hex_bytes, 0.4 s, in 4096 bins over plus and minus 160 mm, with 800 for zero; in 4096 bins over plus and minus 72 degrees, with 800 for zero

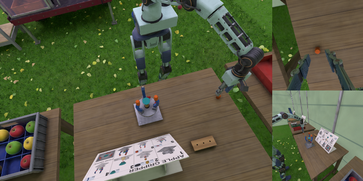R 408 788 416, -1 100 0, -95 -1 -31, 48. Base. Camera 1725, -10 86 50, 99 12 0

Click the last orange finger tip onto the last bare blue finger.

8017FD81E800800800A68800800800
